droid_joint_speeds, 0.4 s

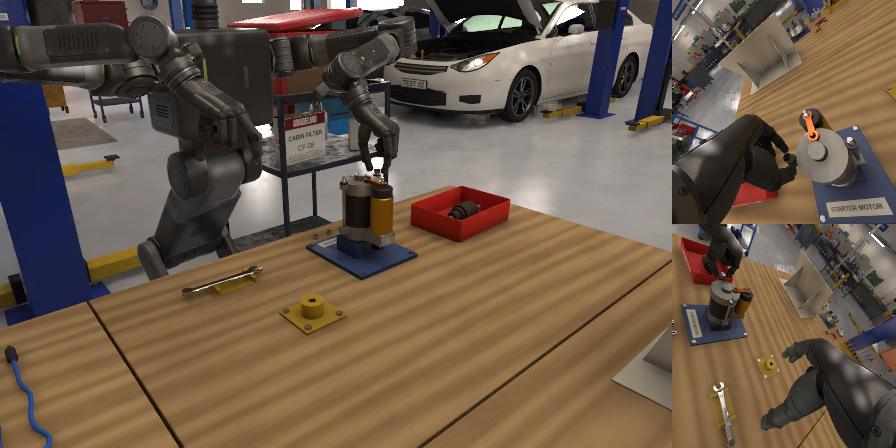R joints 126 73 -114 126 -91 58 -156, 402 -245 1082, 0 0 -100, 86 50 0, 92, tips 15 -7 124, 24 100 125, 6 100 125, -10 40 66, -22 39 59. L joints 102 34 -105 117 56 -78 96, 469 97 998, 1 -1 -100, -99 -12 -1, 11, tips 15 -28 124, 15 -65 126, 6 -44 74, -10 -40 66, -21 -39 59. Torso joints 324. Base. Camera 1147 -740 1312, -64 66 -39, 72 69 -2

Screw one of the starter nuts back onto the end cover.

[0.01, 0.00, 0.01, 0.00, 0.01, 0.01, 0.00, 0.04, 0.000, 0.000, 0.000, 0.000, 0.000, 0.000, 0.000, 0.000, 0.000, 0.000, 0.000, 0.000, 0.000, 0.000, 0.000, 0.08, -0.70, -0.11, -0.71, 0.84, -0.94, 1.71, 0.89, 0.000, 0.000, 0.000, 0.000, 0.000, 0.000, 0.000, 0.000, 0.000, 0.000, 0.000, 0.000, 0.000, 0.000, 0.000, -0.004, 0.000, 0.000, 0.000]
